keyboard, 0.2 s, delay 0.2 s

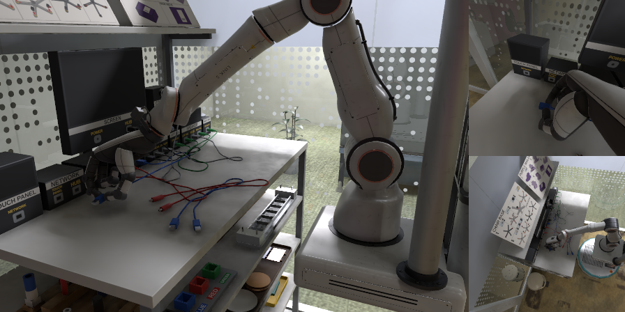R -322 383 862, -19 89 -42, -90 1 43, 1, tips 25 51 154, 26 83 156, 9 64 89, -14 61 79, -31 59 72. Base. Camera 415, 0 30 95, 100 1 0

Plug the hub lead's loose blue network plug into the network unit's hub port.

> a4 s1 i1 e1 l1 x1 thumb 1 1 1
